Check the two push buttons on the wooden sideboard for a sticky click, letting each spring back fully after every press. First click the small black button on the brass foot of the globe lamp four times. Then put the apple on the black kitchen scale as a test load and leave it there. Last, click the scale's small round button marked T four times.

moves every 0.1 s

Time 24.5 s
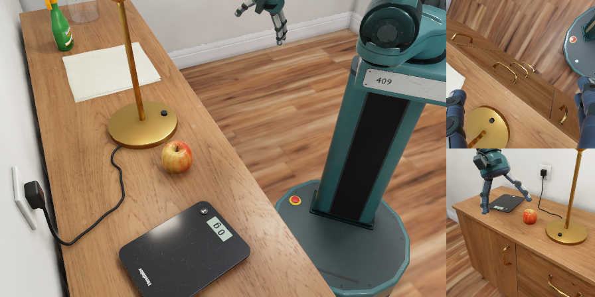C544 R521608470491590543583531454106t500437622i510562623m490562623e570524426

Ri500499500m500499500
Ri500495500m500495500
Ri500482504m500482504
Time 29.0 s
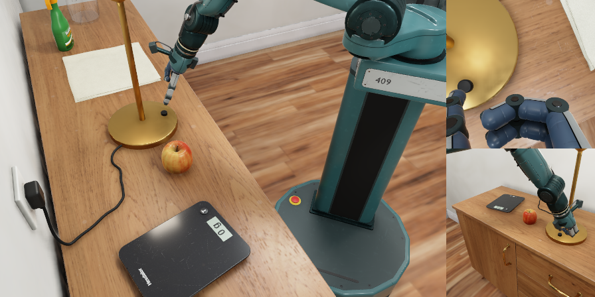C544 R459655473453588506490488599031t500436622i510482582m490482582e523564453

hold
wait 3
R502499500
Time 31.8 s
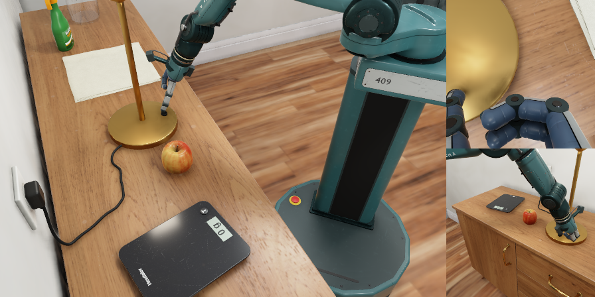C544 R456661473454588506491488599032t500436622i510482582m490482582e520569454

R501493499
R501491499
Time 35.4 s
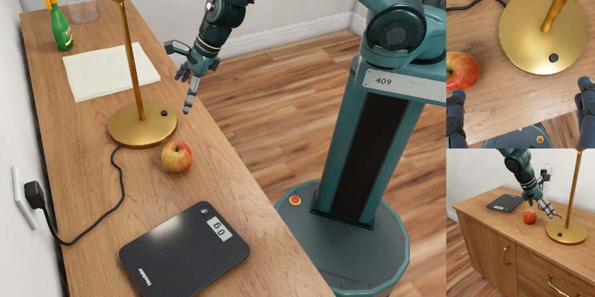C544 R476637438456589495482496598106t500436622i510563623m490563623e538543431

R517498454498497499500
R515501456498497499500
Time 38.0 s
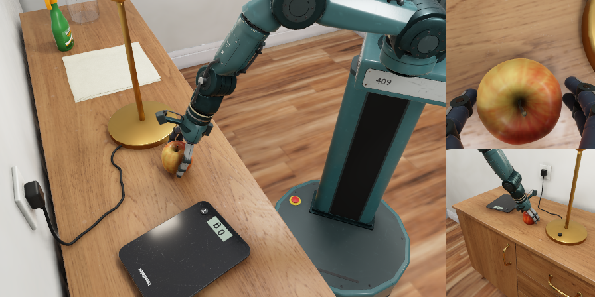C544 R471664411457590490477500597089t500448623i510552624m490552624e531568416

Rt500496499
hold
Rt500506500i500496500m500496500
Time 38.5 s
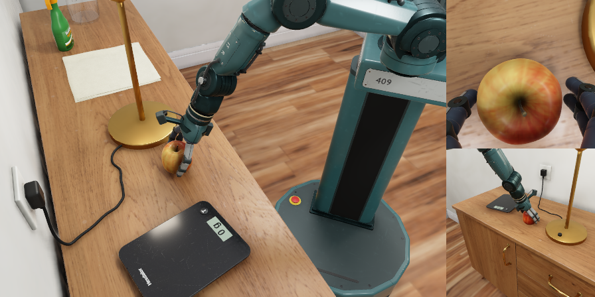C544 R471664411457590490477500597084t500451622i510550623m490550623e531568416

Ri500495500m500495500
R501499501i500494500m500494500
Rt500501500i500494500m500494500
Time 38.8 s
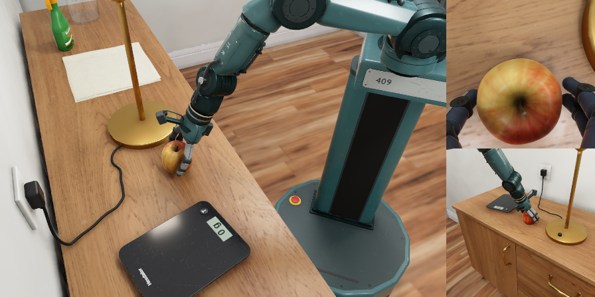C544 R471664411457590490477500597081t500452622i510548623m490548623e531568416

Rt500502500i500494500m500494500
Rt500503500i500494500m500494500
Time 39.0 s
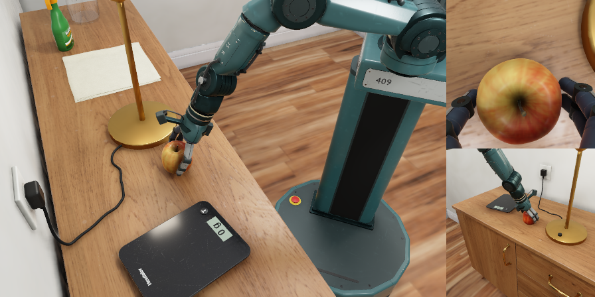C544 R471664411457590490477500597076t500453622i510543623m490543623e532568416

Rt500503500i500494500m500494500
Rt500504500i500494500m500494500
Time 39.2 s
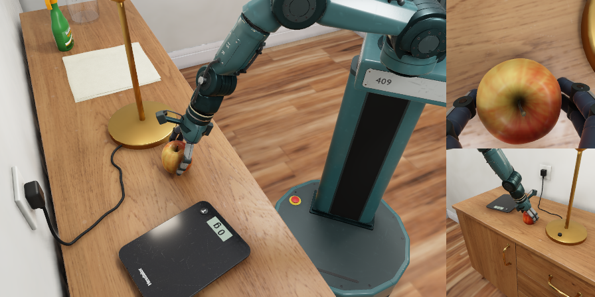C544 R471664411457590490477500597072t500454622i510541623m490541623e531568416

Rt500504500i500500501m500499500
Ri500497500m500497500
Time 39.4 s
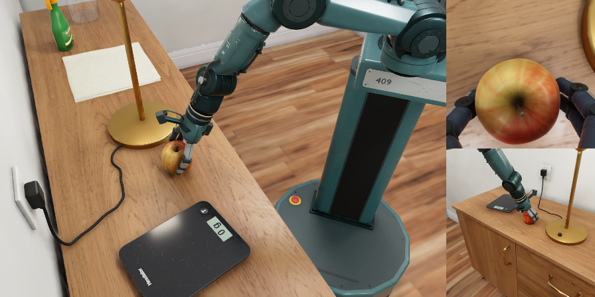C544 R471664411457590490477500597070t500455622i510540623m490540623e531568416

Rt500511500i500491500m500491500
R501499501500501500500t500518499i500484498m500485499
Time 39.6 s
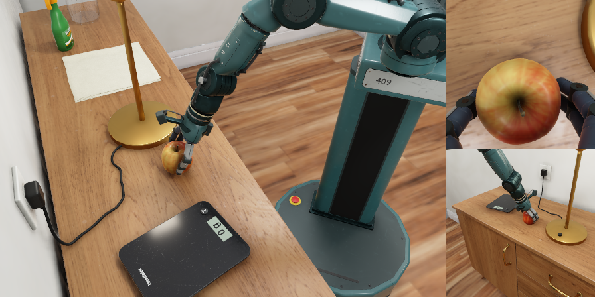C544 R471664411457590490477500597069t500456622i510540623m490540623e531568416

R501498500t500519499i500483499m500483499
R501494500t500521498i500482498m500482498
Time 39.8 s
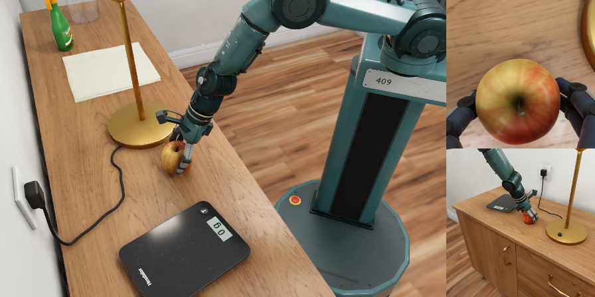C544 R471664411457590491478500598067t500457622i510538623m490538623e531568416

R501488498
R502480494500499500500t500522498i500484498
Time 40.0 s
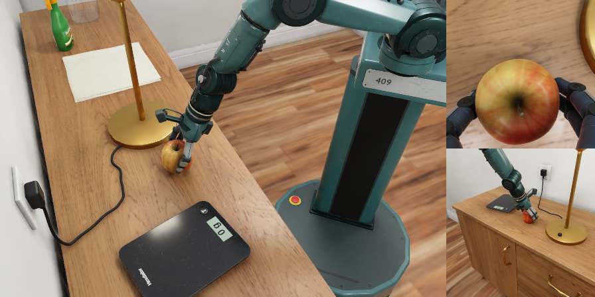C544 R471663411457590491478500598066t500457622i510537623m490538623e531565415

R502475488500497500500
R503473477499494500500
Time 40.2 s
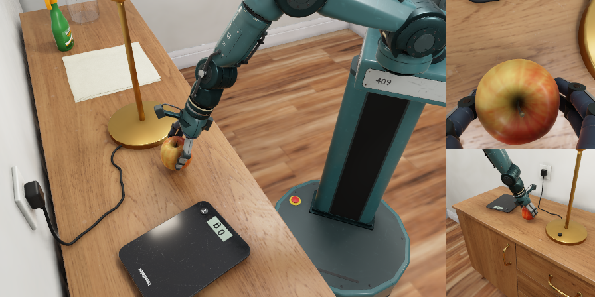C544 R471657408457590490476500597066t500457622i510537623m490538623e532560415

R504474467499491500500e506482486
R504478458500487501500e507486482
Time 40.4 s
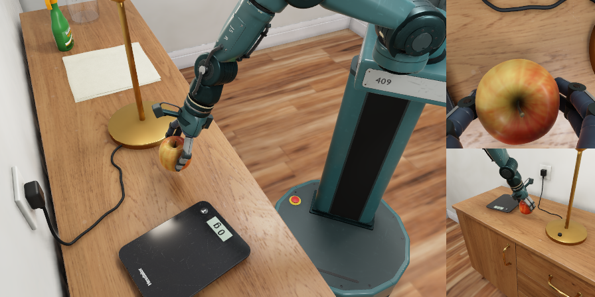C544 R472651401458590487470500595066t500457622i510538623m490538623e533556412

R505482452500484501500e506492480
R505488451499483500500
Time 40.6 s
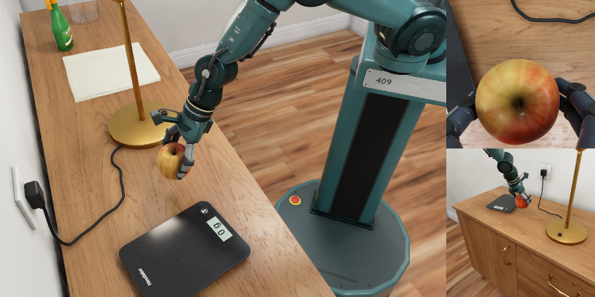C544 R473648394459590483462500592066t500457622i510538623m490538623e534554407

R504492451499482500500
R504496451499482501500
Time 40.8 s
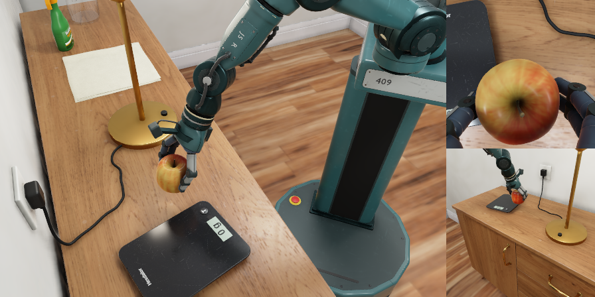C544 R474646380462590477447500585066t500457622i510537623m490538623e535555403

R505500450499482501500
R505505449499483501500
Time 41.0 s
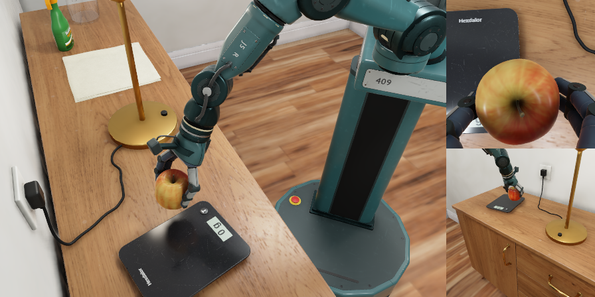C544 R475646369465589471437500577066t500457622i510537623m490538623e535557399

R504510450500485501500
R503515458500489500500
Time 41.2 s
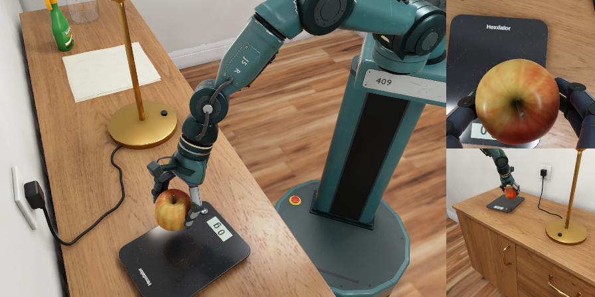C544 R476649358468589468428500570066t500457622i510537623m490538623e534561394

R503519468499493500500
R502519479
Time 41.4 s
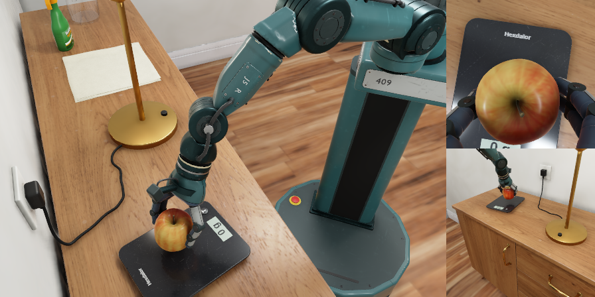C544 R476653350471589466424500565066t500457622i510537623m490538623e534567391

R502518488
R501513495
